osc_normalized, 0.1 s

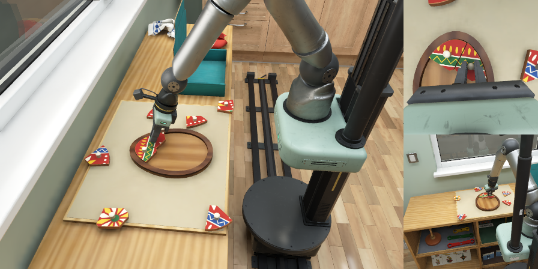R 555 156 48, 35 8 -93, 21 -98 0, 15. Base. Camera 334 895 739, 6 -74 -67, -100 -9 0

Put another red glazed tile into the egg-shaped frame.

[0.001, 0.002, -0.003, 0.000, 0.000, 0.000, 0.46, 0.000, 0.000, 0.000]
